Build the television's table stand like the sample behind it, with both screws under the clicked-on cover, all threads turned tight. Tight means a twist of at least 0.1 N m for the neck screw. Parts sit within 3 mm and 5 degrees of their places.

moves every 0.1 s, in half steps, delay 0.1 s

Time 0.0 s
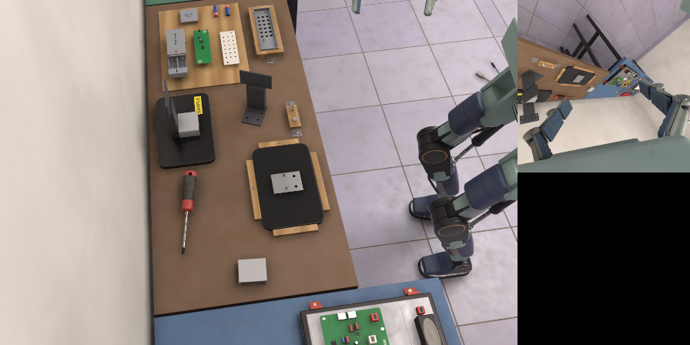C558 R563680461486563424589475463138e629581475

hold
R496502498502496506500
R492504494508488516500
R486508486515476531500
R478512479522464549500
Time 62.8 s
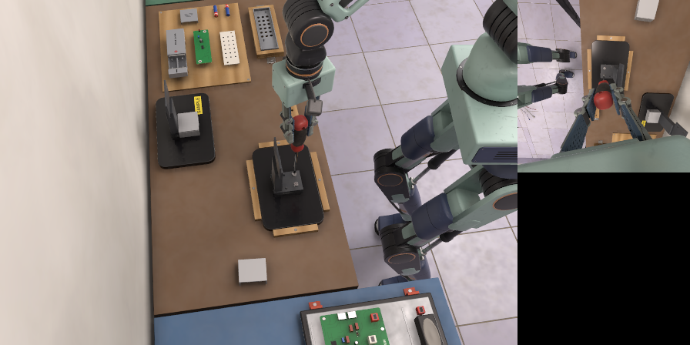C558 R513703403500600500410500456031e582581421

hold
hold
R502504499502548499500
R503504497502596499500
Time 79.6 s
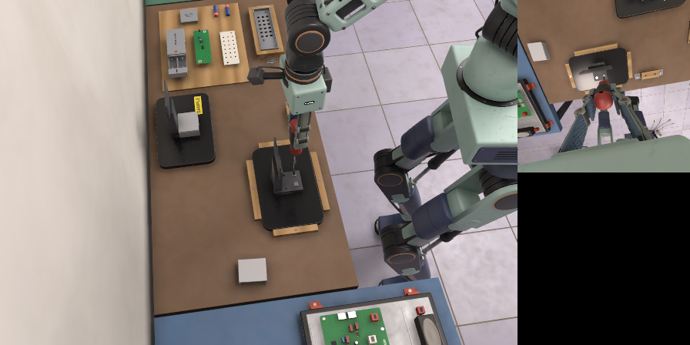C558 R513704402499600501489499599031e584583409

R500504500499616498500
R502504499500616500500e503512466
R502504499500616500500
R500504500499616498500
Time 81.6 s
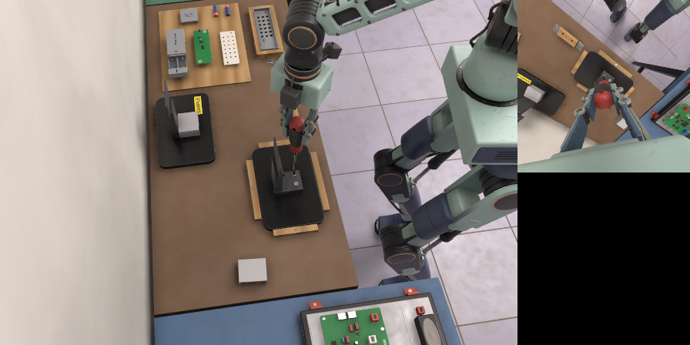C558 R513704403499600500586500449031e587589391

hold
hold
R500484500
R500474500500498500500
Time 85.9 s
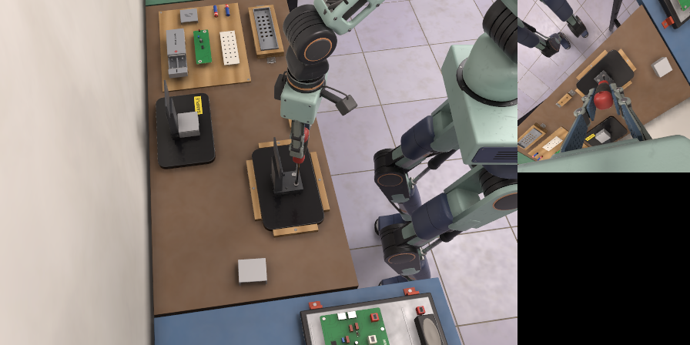C558 R514703396500600500463500407031e581582419

R500504500500608500500
R502504499501612502500
R502504499501614502500
R500504500501614502500
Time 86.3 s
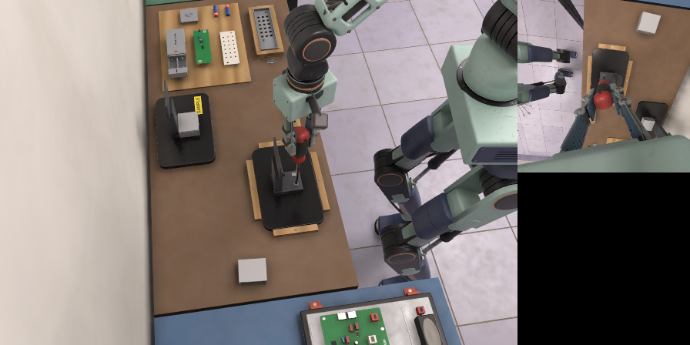C558 R514703396500600500404500471031e583582415

R498504501500614500500e505504475
R500502500500612500500
R500502500501612502500
R500502500501612502500
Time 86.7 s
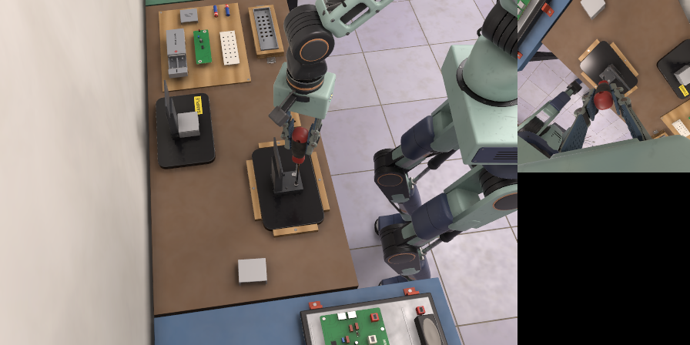C558 R514703396500600500410500544031e583582411

R500502500501610502500
R500502500501612502500
R498502501500612500500e506506469
R498502501500612500500
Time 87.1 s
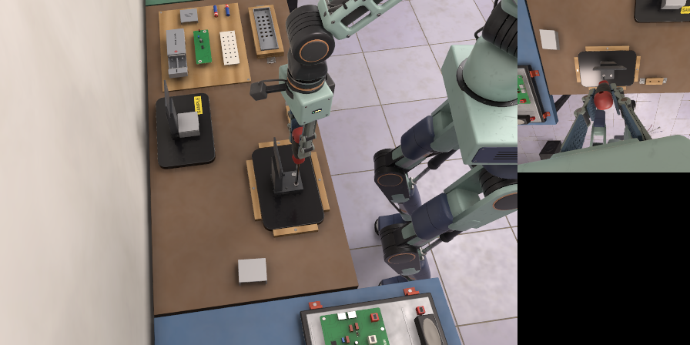C558 R514703396500600499483501599031e585583406

R500502500503614500500
R503502500503612500500
R501502502501610502500
R501502502502610499500
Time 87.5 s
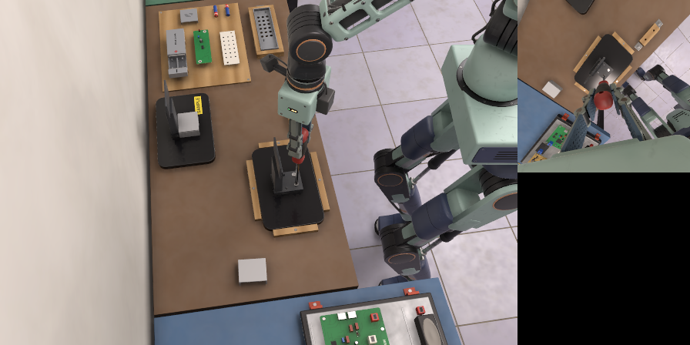C558 R514703396499600499563501577031e587584400

R500504500502610499500e505516459
R501504502502612499500
R503504500503612500500
R503504500502612499500
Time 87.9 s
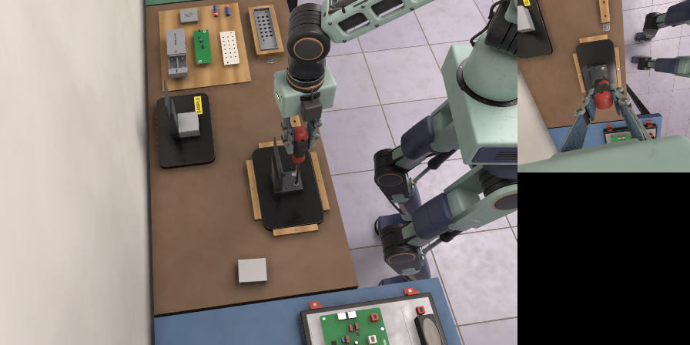C558 R514703396500600499599501516031e588586395

R501504502502612499500
R502504499502614499500e507530448
R502504499503614497500
R502502499503602497500
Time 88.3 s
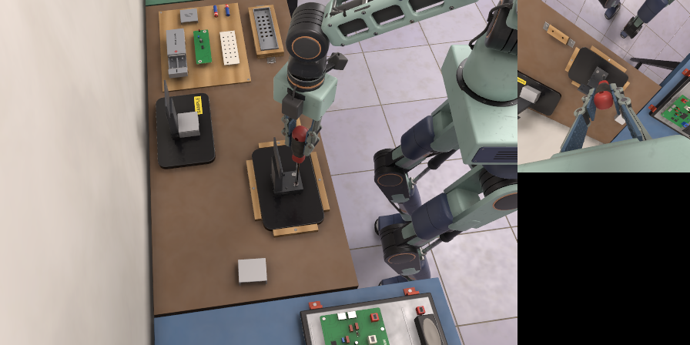C558 R514703396499600499576500435031e590590386

R503496500502562499500
R503490500502516499500
R502490499502456499500
R497496500500410500500
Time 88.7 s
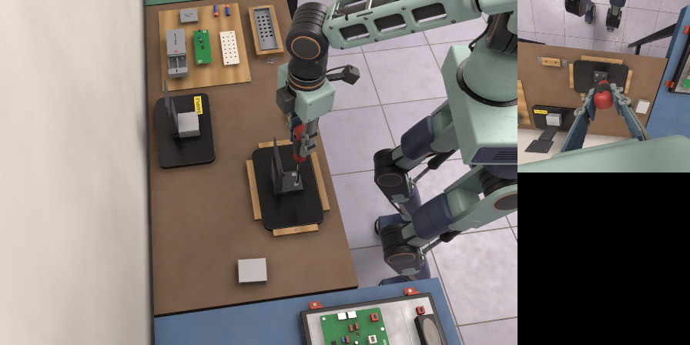C558 R514702396500600500559500419031e591593382

R498498501499390498500
R500498500499388498500e492478540
R499500498499388498500
R500500500500388500500
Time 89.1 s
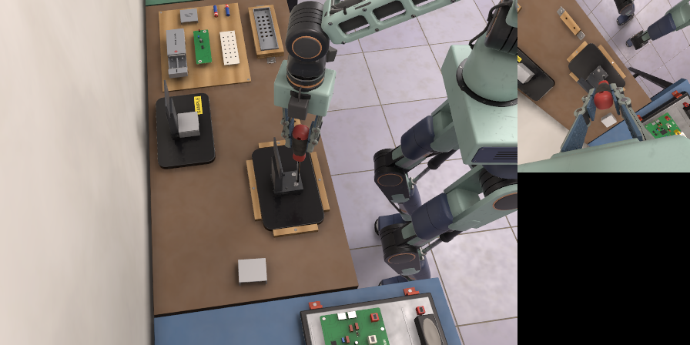C558 R514702396500600500598500480031e590589389

R500498500498388501500
R500498500497388500500
R500500500499386498500
R499500498500386500500e493492524
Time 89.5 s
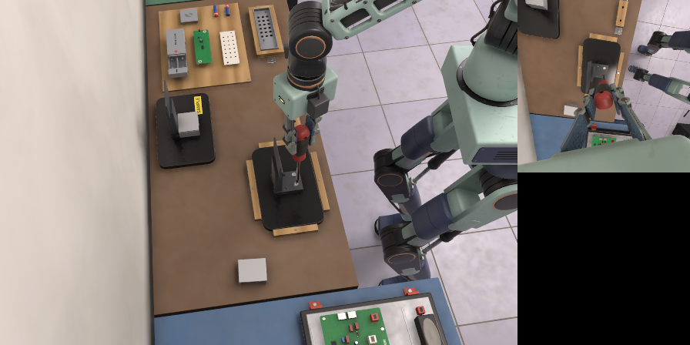C558 R514702396500600500580500560031e588585398

R500498500500388500500
R500500500500386500500
R500500500499388498500
R500500500500388500500
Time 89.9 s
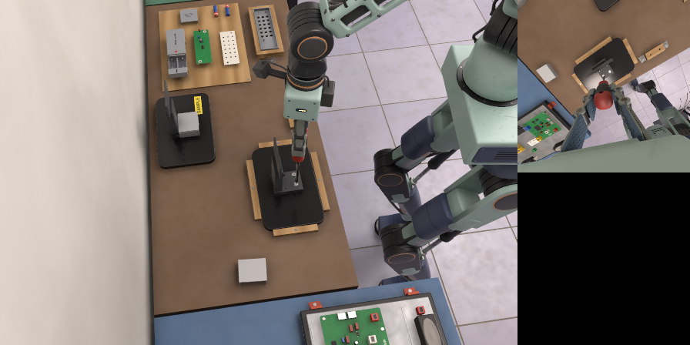C558 R514702396500600500506500600031e586583404

R500500500500388500500
R502498499500386500500
R500498500500388500500e496498514
R500500500502388499500
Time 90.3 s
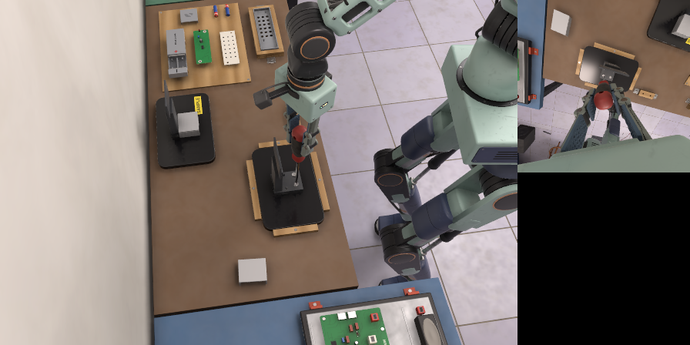C558 R514702396500600500422500562031e585582410

R500500500502386499500
R500500500499386498500
R500500500499388498500
R500500500500394500500
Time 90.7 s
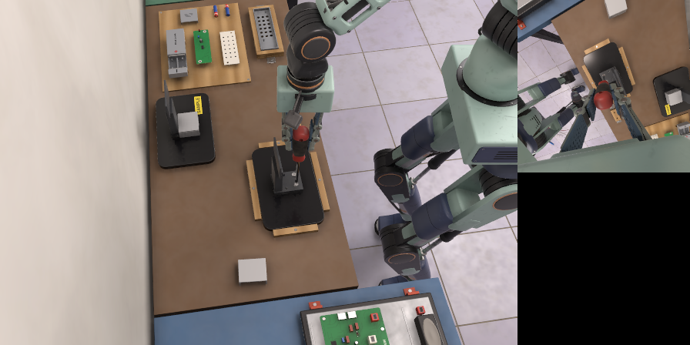C558 R514702396500600500400500493031e584582413

R500506500500434500500
R500512500
R500510500500496500500
hold
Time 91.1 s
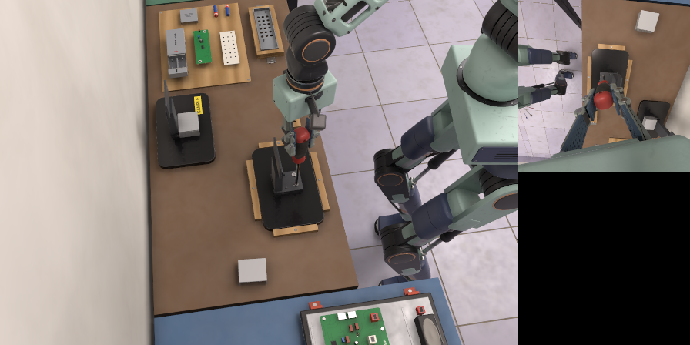C558 R514703396500600500411500454031e582582415

hold
hold
R502502499500548500500
R502502499501596502500
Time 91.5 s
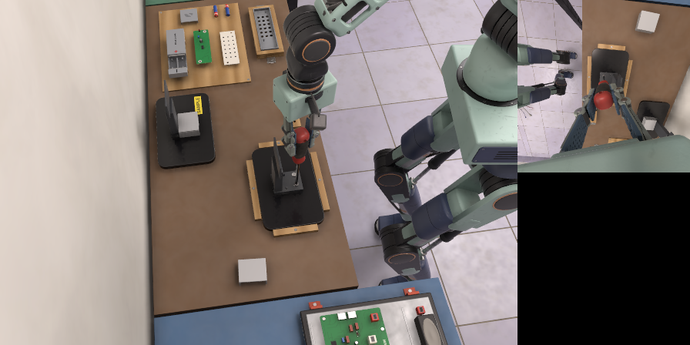C558 R514703396500600500406500466031e582582415

R502502499501614502500e508502475
R501502502500614500500
R501504502500614500500
R500504500500614500500
